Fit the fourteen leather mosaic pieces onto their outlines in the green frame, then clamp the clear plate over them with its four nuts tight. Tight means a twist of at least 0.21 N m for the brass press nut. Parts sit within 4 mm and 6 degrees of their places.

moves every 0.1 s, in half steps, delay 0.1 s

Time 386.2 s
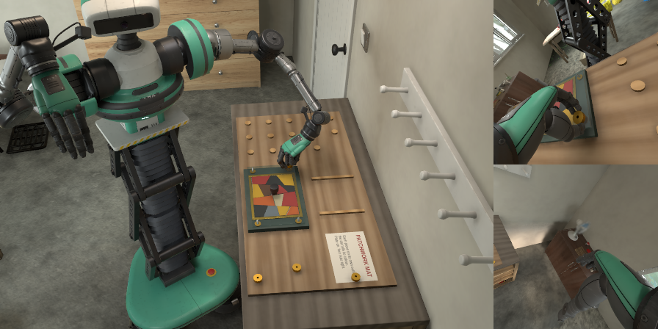C542 R405660455499600501555501416096t515488623i521606624m504606625r487607622l472604602e344673505 L527816606496600498594504534022t515472625i524435625m506435625r491460566l479461560e508725665

L500500500500532500500t500497499i501500500m500499500
L500500500500566500500t501492498i500502499m500501499l500500499
L500500500500598500500t501487497i499504498m500503498r499500497l500500497e507548448
L499500498500614500500t501485496i499507498m500506498
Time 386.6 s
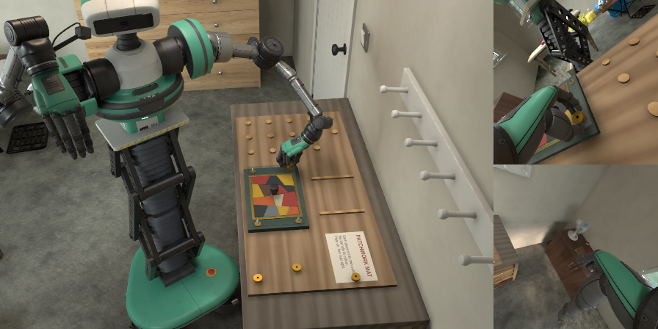C542 R405660455499600501555501416096t515488623i521606624m504606625r487607622l472604602e344673505 L527816606496600499600504492021t516471624i524436625m506435625r490460565l479461558e509732659

L499498498502618499500m500506498r500500497l501500497
L497498499502620499500r500500497l501499498
L498498501503612501500t500487497l501499498
L498498501503574501500r500500497l500500498
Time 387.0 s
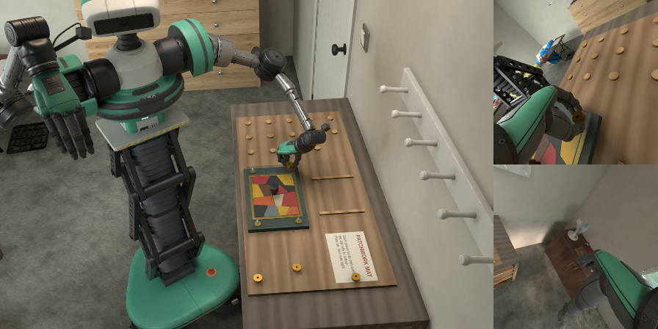C542 R405660454499600501555501416096t515488623i521606624m504606625r487607622l472604602e344673505 L527816605497600502562503422020t516470624i524436625m506435625r490460561l479460555e510737651

hold
Lr500499497l500500498
L499500503500500500500
hold
